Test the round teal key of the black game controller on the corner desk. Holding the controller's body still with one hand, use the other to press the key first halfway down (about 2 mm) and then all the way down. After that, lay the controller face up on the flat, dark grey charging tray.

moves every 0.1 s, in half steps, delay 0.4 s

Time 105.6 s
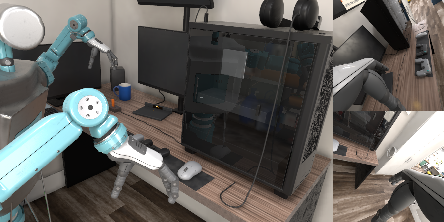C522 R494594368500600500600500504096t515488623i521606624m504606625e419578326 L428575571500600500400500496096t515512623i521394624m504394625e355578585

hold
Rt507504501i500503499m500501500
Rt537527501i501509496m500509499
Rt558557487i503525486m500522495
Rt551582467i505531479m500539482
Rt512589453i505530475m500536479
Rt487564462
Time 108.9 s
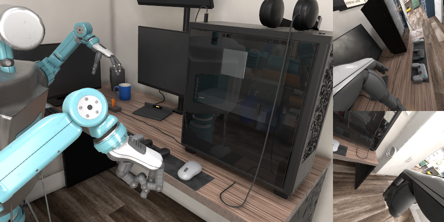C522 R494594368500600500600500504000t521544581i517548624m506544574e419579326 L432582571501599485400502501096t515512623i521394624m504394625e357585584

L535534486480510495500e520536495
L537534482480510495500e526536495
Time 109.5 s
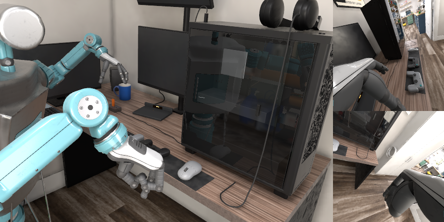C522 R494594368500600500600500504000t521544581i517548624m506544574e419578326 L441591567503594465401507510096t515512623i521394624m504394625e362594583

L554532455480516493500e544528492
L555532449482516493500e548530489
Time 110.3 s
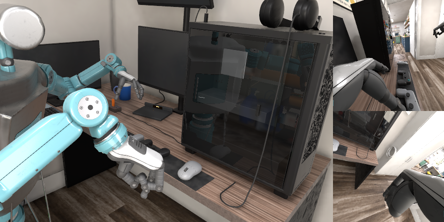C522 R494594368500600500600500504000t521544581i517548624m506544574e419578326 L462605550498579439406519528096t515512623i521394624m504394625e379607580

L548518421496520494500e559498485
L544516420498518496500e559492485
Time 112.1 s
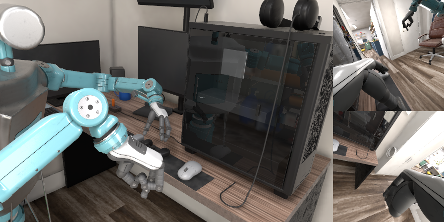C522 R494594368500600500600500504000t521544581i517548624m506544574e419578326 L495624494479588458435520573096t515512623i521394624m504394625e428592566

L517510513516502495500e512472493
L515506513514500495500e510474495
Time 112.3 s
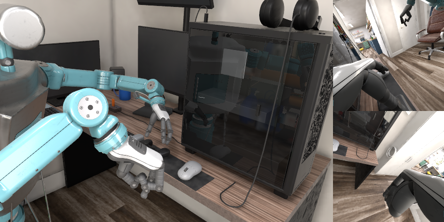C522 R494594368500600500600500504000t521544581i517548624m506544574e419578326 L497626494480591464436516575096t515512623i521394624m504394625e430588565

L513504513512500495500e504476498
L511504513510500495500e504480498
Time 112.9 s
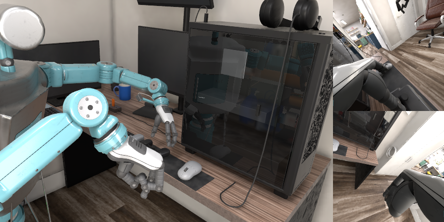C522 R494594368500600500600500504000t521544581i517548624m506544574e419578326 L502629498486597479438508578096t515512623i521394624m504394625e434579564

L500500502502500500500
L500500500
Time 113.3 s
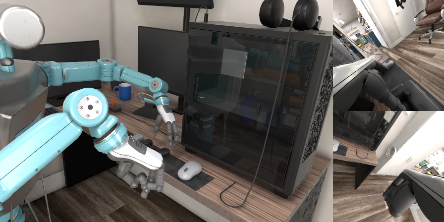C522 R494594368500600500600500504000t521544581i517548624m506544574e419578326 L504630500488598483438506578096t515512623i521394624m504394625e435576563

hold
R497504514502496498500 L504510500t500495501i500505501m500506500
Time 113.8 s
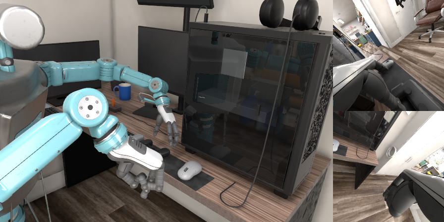C522 R494594368500600500600500504000t521544581i517548624m506544574e419578326 L504630501488598484438505579096t515512623i521394624m504394625e435576563

R482516579508482492500 L504536500t500491501i500505501m500502500
R479520591507478490500 L502536500t500498500i500501500m500502500
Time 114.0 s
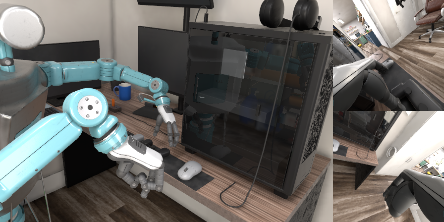C522 R494594369501600500600499505000t521544581i517548624m506544574e419578326 L504630501488598484438505579096t515511623i521396625m504395625e435576563

R475522597509476489500 L500532500t500495500i500502500
R475522599509476489500 L500526500t500485500i500509500m500506500
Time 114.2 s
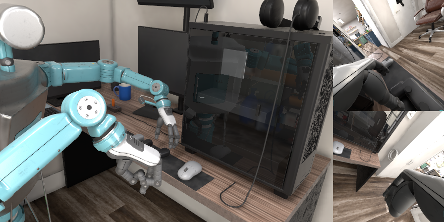C522 R493595375503600501600497509000t521544581i517548624m506544574e419579327 L505633501488598484438505579084t515503624i521405626m504403625e435578562

R475522597509476487500 L500520500t500500499i500502500m500504500
R475524599509476487500 L500516500t500494500i500504500m500504500
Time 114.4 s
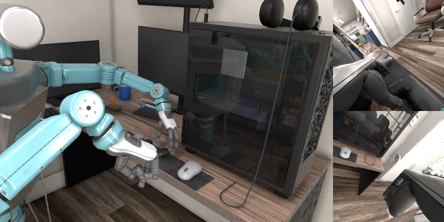C522 R491597383506600504599494515000t521544581i517548624m506544574e420581327 L505637501488598484438505579077t515498624i521408626m504405625e436580561

R475524599509476487500 L500508500t500508499i500496499m500501500
R477522599509476489500 Lt500505500m500499500
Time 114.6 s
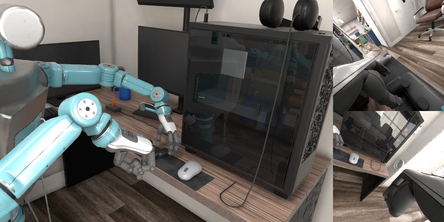C522 R489599393509599508597489524000t521544581i517548624m506544574e422583329 L505641501488598484438505579074t515496625i521409626m504407625e436582561

R477522599509474489500 Lm500499500
R477522599509474487500 Li500499500
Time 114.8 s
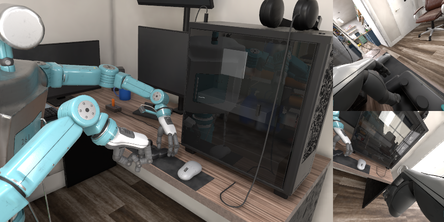C522 R487602404513599512594484532000t521544581i517548624m506544574e425586331 L505643501488598484438505579061t515488625i521414626m504410625e436583560

R477524599509476487500
R475524599509476487500
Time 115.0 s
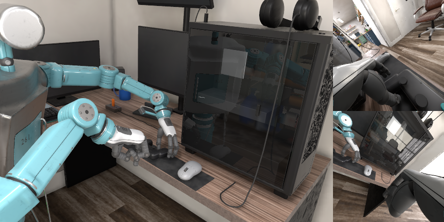C522 R484604415516597516590479539000t521544581i517548624m506544574e428589335 L505644501488598484438505579063t515490625i521413626m504411625e436584560

R475522599509476487500
R477522597509476487500
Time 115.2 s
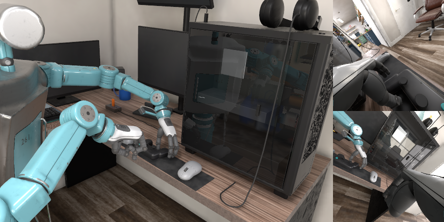C522 R482606426518596521585474547000t521544581i517548624m506544574e432593339 L505644501488598484438505579070t515495624i521410625m504410625e436583560

R477522597509476487500
R477524599509476489500
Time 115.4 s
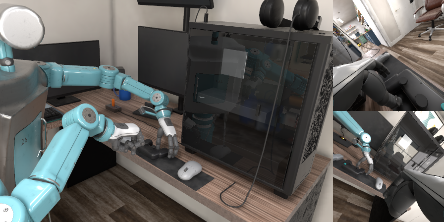C522 R480609437520595525579469553000t521544581i517548624m506544574e435598345 L505644501488598484438505579071t515496624i521410625m504410625e436583560

R481526599507476490500
R485528597507476488500
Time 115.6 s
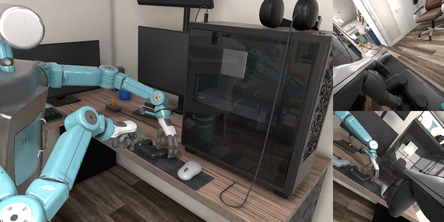C522 R477611448522593530572463559000t521544581i517548624m506544574e438602351 L505644501488598484438505579071t515496624i521410625m504410625e436583560

R491530593509476487500
R499530586509478489500
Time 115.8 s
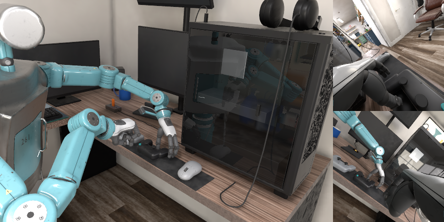C522 R475613458524591535565458564000t521544581i517548624m506544574e440606357 L505644501488598484438505579071t515496624i521410625m504410625e436583560

R506530574508482492500
R509532564508484492500
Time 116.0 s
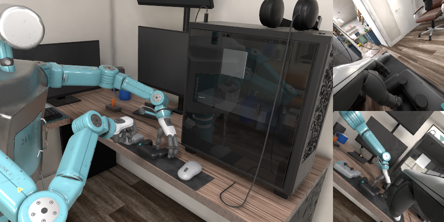C522 R473616469524589540558454568000t521544581i517548624m506544574e442609365 L505644501488598484438505579071t515496624i521410625m504410625e436583560

R513530553506486492500
R516526545506488494500
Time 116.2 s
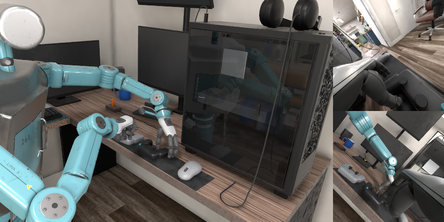C522 R472619480524586544549450571000t521544581i517548624m506544574e443612371 L505644501488598484438505579071t515496624i521410625m504410625e436583560

R514520535504490496500
R511516525504492496500
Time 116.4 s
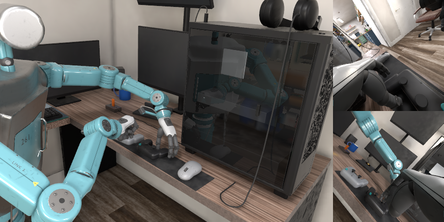C522 R473622488523584548542447573000t521544581i517548624m506544574e444613377 L505644501488598484438505579071t515496624i521410625m504410625e436583560

R507510514
R502504504500498500500
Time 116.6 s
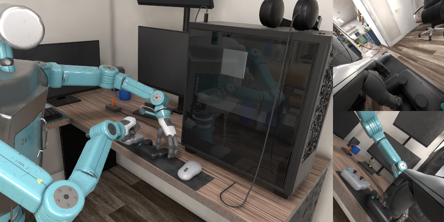C522 R474626494523583551537444574000t521544581i517548624m506544574e444614381 L505644501488598484438505579071t515496624i521410625m504410625e436583560

hold
hold
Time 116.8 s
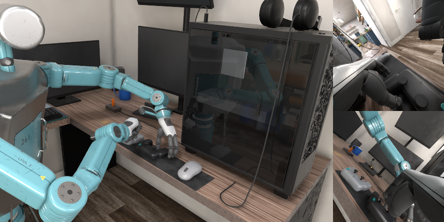C522 R476628498523582553533442575000t521544581i517548624m506544574e445613384 L505644501488598484438505579071t515496624i521410625m504410625e436583560

hold
R502504504 Lt500494500i500506500m500506500
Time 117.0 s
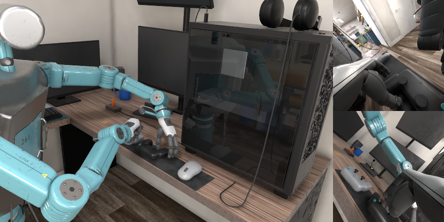C522 R477629500523581555531441575000t521544581i517548624m506544574e446613385 L505644501488598484438505579071t515496624i521410625m504410625e436583560

R503508510 Lt500489500i500512500m500511500
R503510514 Lt500488500i500512500m500512500
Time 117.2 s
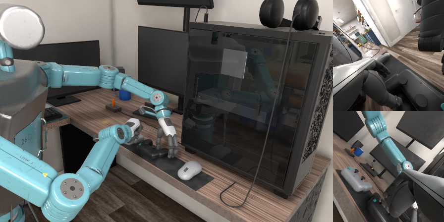C522 R476629500522581554530441575000t521544581i517548624m506544574e446613385 L505644501488598484438505579071t515496624i521410625m504410625e436583560

R503512514 Lt500489500i500512500m500512500
R505514512 Lt500490500i500512500m500512500
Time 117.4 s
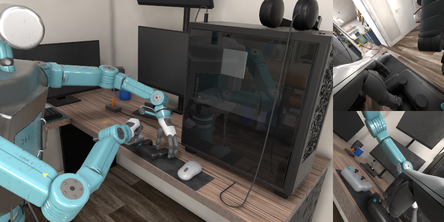C522 R476629500522581554530441575000t521544581i517548624m506544574e446613385 L505644501488598484438505579071t515496624i521410625m504410625e436583560

R503512512 Lt500491500i500512500m500512500
R503512510 Lt500490500i500512500m500512500
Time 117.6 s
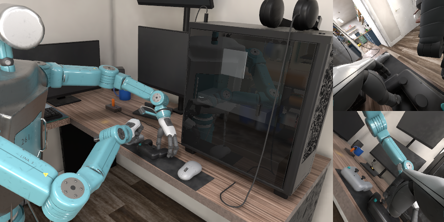C522 R477630501522581554530441575000t521544581i517548624m506544574e446613386 L505644501488598484438505579056t515489625i521418625m504418625e436583560

R502510508 Lt500495499i500503499m500501499
R502508508 Lt501482495i499509496m500503497
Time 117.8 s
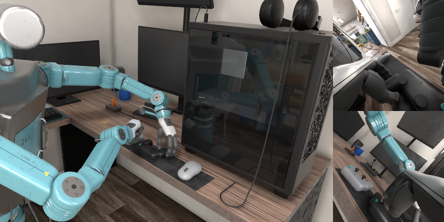C522 R477632503522581554530441575000t521544581i517548624m506544574e446613387 L505644501488598484438505579043t515483625i521425625m504425625e436583560

R500506506 Lt503470490i499516493m500507495
R500504504 Lt503469490i499519494m500510496
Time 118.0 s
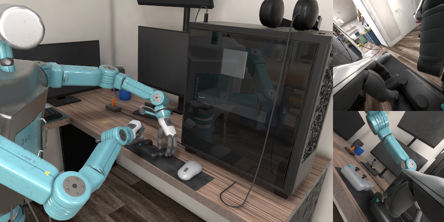C522 R478633504522581554530441575000t521544581i517548624m506544574e446614389 L505644501488598484438505579036t515481625i521430626m504430626e436583560

Lt503468490i500522494m500513497
Lt503469490
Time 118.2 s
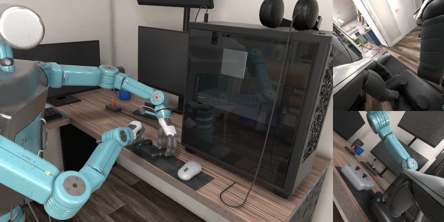C522 R478634505522581554530441575000t521544581i517548624m506544574e445614390 L505644501488598484438505579036t515481625i521430626m504430626e436583560

Lm501512496
L500500500
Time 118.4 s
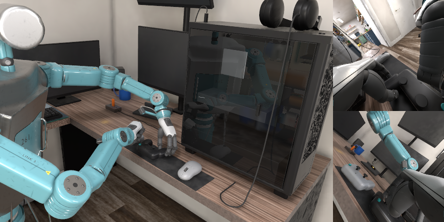C522 R478634505522581554530441575000t521544581i517548624m506544574e445614390 L505644501488598484438505579034t515479624i521430625m504429625e436583560

R500502500
R502508504
R504512506
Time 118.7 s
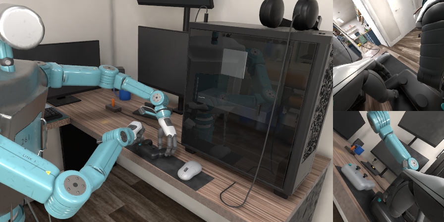C522 R478634506522581554530441575000t521544581i517548624m506544574e445615391 L505644501488598484438505579034t515479624i522431625m504430626e436583560

R502514508
R502516506
R502514502
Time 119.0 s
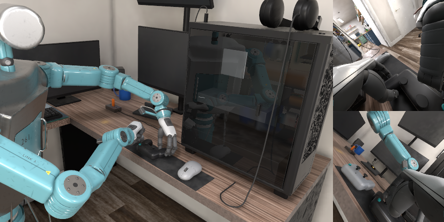C522 R478635506522581554530441575000t521544581i517548624m506544574e445615391 L505644501488598484438505578034t516479624i522431625m505430625e436583560

R500512500
R500508500
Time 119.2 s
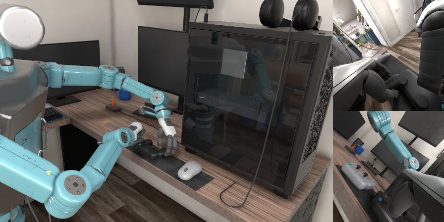C522 R478636506522581554530441575000t521544581i517548624m506544574e445615391 L505644501488598484438505578034t516479624i522431625m505430625e436583560

R500506500i500498500
hold
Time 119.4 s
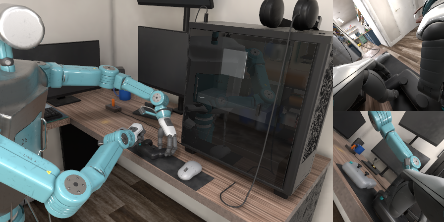C522 R479638507522581554530441575000t521544581i517548624m506544574e445615392 L505644501488598484438505578034t516479624i522431625m505430625e436583560

Ri500499500
hold
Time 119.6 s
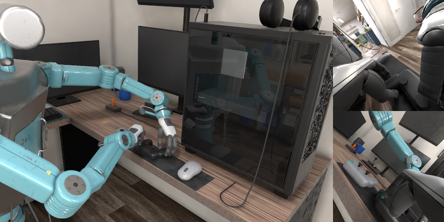C522 R479639507522581554530441575000t521544581i517548624m506544574e444616392 L505644501488598484438505578034t516479624i522431625m505430625e436583560

Ri500501500
hold
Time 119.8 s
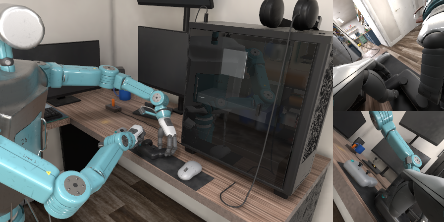C522 R479639507522581554530441575000t521544581i517548625m506544574e444616392 L505644501488598484438505578034t516479624i522431625m505430625e436583560

Ri500499500
Ri500499500
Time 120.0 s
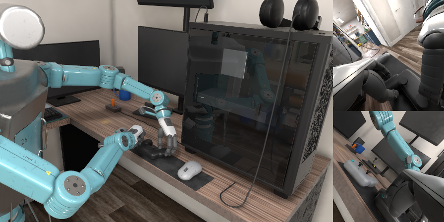C522 R479639507522581554530441575000t521544581i517547624m506544574e444616392 L505644501488598484438505578034t516479624i522431625m505430625e436583560

Ri500497499
Ri500499500
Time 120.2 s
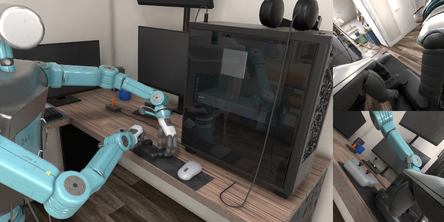C522 R479639507522581554530441575000t521544581i517548625m506544574e444616392 L505644501488598484438505578034t516479624i522431625m505430625e436583560

hold
hold
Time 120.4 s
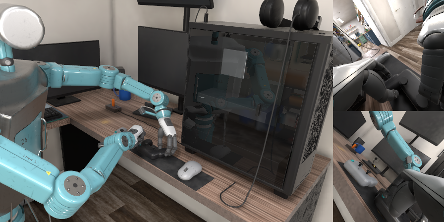C522 R479639507522581554530441575000t521544581i517549625m506544574e444616392 L505644501488598484438505578034t516479624i522431625m505430625e436583560

hold
R500504500
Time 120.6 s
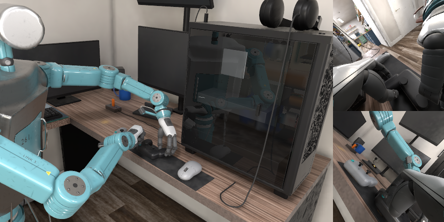C522 R479639507522581554530441575000t521544581i517548625m506544574e444616392 L505644501488598484438505578034t516479624i522431625m505430625e436583560

R500506500
R500508500
R500510502
hold
R500506500500500500500
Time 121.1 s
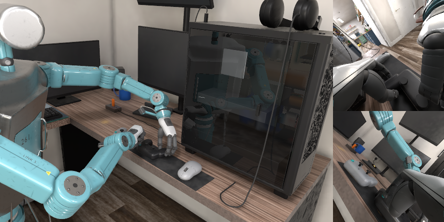C522 R479639507522581554530441575000t521544581i517548624m506544574e444616392 L505644501488598484438505578034t516479624i522431625m505430625e436583560

hold
hold
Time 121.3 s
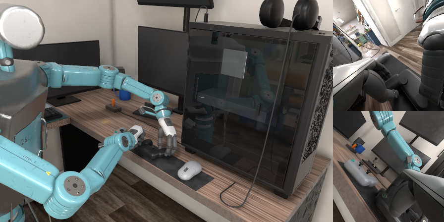C522 R479640507522581555530441575000t521544581i517548624m506544574e444616392 L505644501488598484438505578034t516479624i522431625m505430625e436583560

R500508500
hold
hold
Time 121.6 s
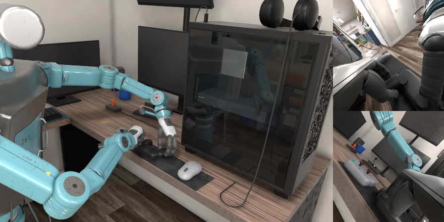C522 R479640507522581555530441575000t521544581i517548624m506544574e444617392 L505644501488598484438505578034t516479624i522431625m505430625e436584560

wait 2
R495492490
R487474477
R474466457
R463464440 L500498500
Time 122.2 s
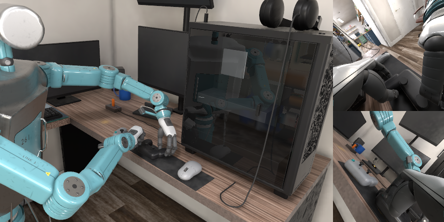C522 R479640507522580555530441575000t521544581i517548625m506544574e444617392 L505644501488598484438505579034t516479624i522431625m505430625e436584560

R462468424 L500486500
R470472415 L498472498
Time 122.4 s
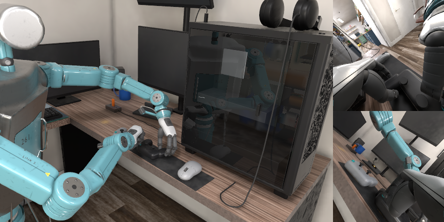C522 R478639506522581555530441575000t521544581i517548625m506544574e444617391 L505644501488598484438505579034t516479624i522431625m505430625e436584560

R488474417 L498456498t504468489i498521493e495472510
R508476421 L494444500500496500500e495464512
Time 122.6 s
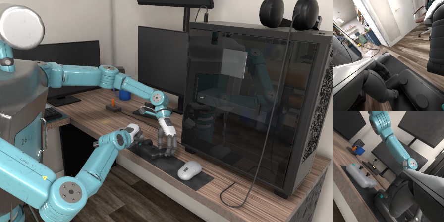C522 R475635500522581555530441575000t521544580i517547624m506544574e444617387 L505644501488598484438505579034t516479624i522431625m505430625e436583560

R518478433 L488430505500486500500e481456525
R519480443 L477426513500472500500e466450538
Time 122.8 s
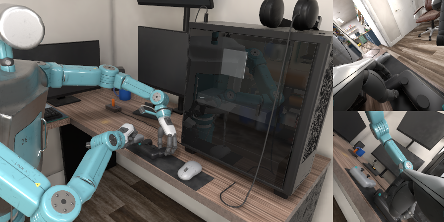C522 R471632492523581555530441575000t521544581i517547624m506544574e442617379 L505642501488598484438505579034t516479624i522431625m505431625e436583560

R516484453 L460440532502454502500
R514488463 L445460549500442502500
